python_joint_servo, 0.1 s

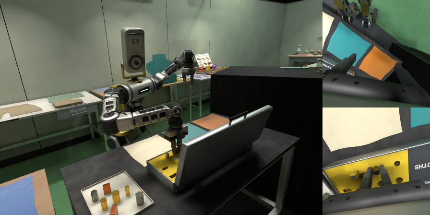R joints 78 49 -76 98 83 -96 70, 465 -238 70, 0 0 -100, 39 92 0, 22. L joints 154 67 -119 121 126 -105 52, 299 280 282, 0 0 -100, 0 100 0, 110. Torso joints 357. Base. Camera 855 -955 557, -52 80 -31, 85 53 -6
right.servo_j([1.366, 0.860, -1.332, 1.709, 1.445, -1.668, 1.227])
right.gripper.move(0.022)
left.servo_j([2.684, 1.164, -2.080, 2.107, 2.192, -1.825, 0.914])
left.gripper.move(0.110)
torso.move(0.357)
base.move(0.000, 0.000, 0.000)

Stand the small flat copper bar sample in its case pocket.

right.servo_j([1.402, 0.862, -1.316, 1.712, 1.474, -1.707, 1.228])
left.servo_j([2.683, 1.165, -2.081, 2.108, 2.191, -1.824, 0.914])
